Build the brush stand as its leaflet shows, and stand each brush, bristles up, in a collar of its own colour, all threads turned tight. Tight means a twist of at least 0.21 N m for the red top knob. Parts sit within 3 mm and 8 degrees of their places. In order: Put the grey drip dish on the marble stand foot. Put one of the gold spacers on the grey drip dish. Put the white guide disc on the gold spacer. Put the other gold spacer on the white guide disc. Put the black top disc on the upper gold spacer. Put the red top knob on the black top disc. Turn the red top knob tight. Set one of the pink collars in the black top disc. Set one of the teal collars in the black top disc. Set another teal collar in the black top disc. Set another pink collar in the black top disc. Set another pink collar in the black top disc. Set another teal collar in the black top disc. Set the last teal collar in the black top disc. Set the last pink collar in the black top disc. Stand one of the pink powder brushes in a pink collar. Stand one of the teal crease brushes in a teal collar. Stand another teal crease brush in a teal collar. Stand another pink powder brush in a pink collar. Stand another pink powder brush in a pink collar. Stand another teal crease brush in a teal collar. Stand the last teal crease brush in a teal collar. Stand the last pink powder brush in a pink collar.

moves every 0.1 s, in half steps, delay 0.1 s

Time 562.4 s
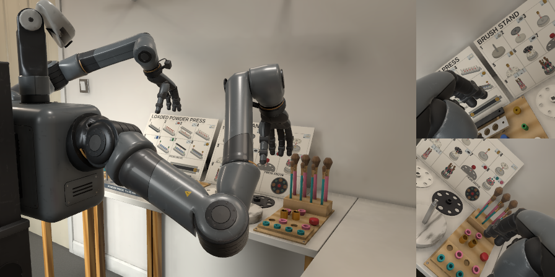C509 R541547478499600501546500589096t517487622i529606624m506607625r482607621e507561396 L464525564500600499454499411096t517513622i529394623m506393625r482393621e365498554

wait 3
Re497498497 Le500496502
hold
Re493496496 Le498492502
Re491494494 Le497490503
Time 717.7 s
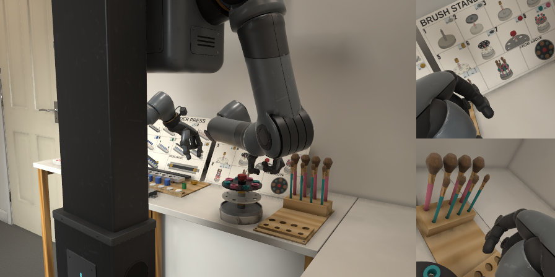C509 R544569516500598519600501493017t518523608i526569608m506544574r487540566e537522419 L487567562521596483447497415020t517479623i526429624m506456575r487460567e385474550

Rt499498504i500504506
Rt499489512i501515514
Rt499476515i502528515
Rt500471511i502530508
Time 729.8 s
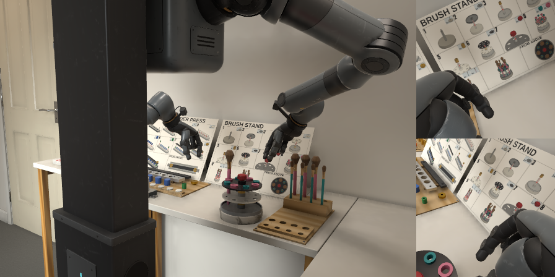C509 R553559535459591491499510600009t516528624i525565625m506543574r487540566e586480432 L487567562521596483447497415020t517479623i526429624m506456575r487460567e385474550

R608494491500514500500
R606498490500512500500
R607500488500512500500
R607502488500512500500e502494502
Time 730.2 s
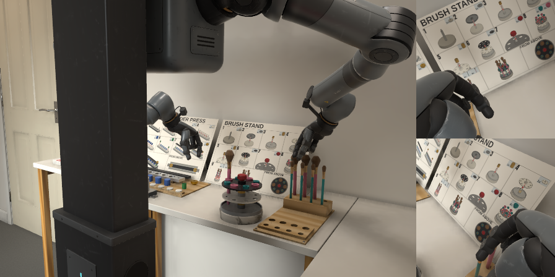C509 R576558533458591495509510599009t516528624i525565625m506543574r487540567e588475429 L487567562521596483447497415020t517479623i526429624m506456575r487460567e385474550

R596510490500512500500
R586518492500514500500
R563540493500514500500
R542554495500512498500
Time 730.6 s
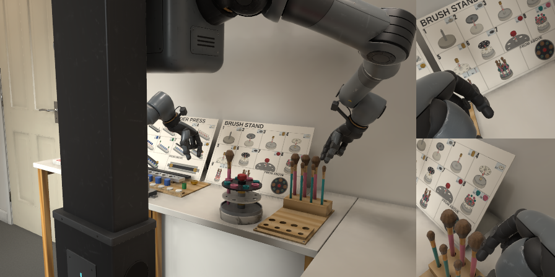C509 R598560531457590500519509598009t516528624i525565625m506543574r487540567e588476430 L487567562521596483447497415020t517479623i526429624m506456575r487460567e385474550

R521554496500508498500
R509542498500506498500
R502524498
hold
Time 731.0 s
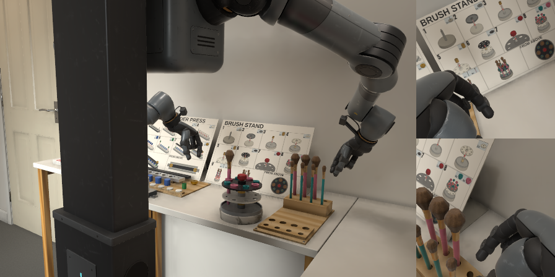C509 R604570530458590503525509596009t516528624i525565625m506543574r487540567e585483434 L487567562521596483447497415020t517479623i526429624m506456575r487460567e385474550

hold
hold
R488502499
R474506498500500498500
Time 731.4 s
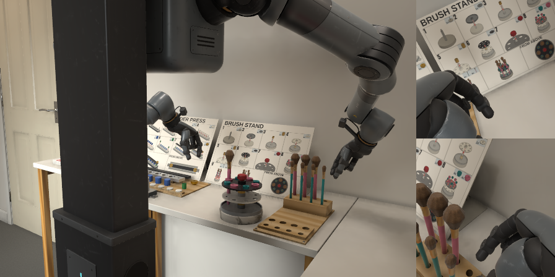C509 R604571530458591503526509596009t516528624i525565625m506543574r487540567e584483434 L487567562521596483447497415020t517479623i526429624m506456575r487460567e385474550

R468506495501500496500
R470504498t500504500i499496500
R472504498t500506500i499494500e504490493
R478502499i499494500
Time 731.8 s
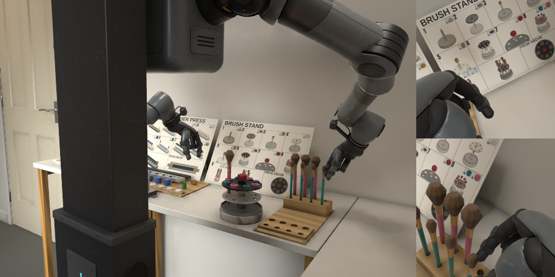C509 R598572530460591503526508596008t516529624i525564625m506543574r487540567e585483431 L487567562521596483447497415020t517479623i526429624m506456575r487460567e385474550

R488500499t500505500i499493500
Rt500505500i499493500
Rt500505500i499493500
Rt501502499i500496498
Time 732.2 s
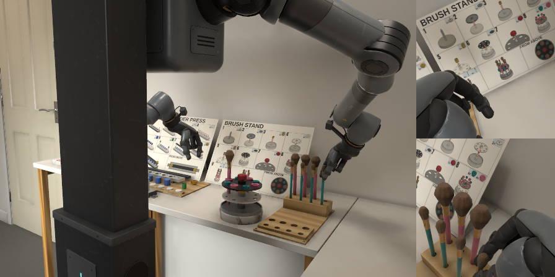C509 R595573530460591503526508596000t516535624i524556626m506543574r487540567e585481430 L487567562521596483447497415020t517479623i526429624m506456575r487460567e385474550

Rt501506498i499492497m500500499r500500499
R500500500t501509497i499491496m500500497r500500497
hold
Rt502510497i499490496m500500497r500500497
